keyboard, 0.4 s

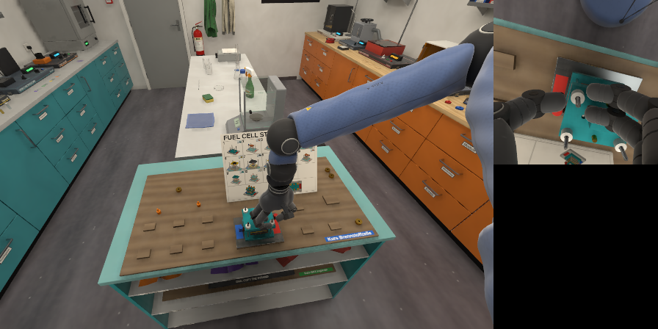R 90 645 409, -1 100 1, -94 0 -33, 22, tips 0 -23 159, 15 22 160, -15 22 160. Base. Head -4 42. Camera 759, 0 67 74, 100 0 0

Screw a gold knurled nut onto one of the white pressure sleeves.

> r41 x1
